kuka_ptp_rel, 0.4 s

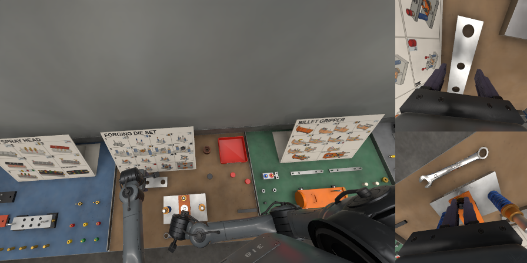R joints -6 5 -69 87 23 -80 88, 158 71 91, 0 0 -100, 66 75 0, 16. L joints 2 0 -11 72 0 -74 75, 414 173 54, 0 0 -100, -90 44 0, 68. Torso joints 768. Base. Head -29 69. Camera 209 -27 995, 32 -17 -93, -48 -88 0

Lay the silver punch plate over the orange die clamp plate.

R: PTP_REL {A1 -4.15, A2 -4.81, A3 2.55, A4 -2.72, A5 20.97, A6 3.34, A7 25.33}
R: GRIP(0.1)
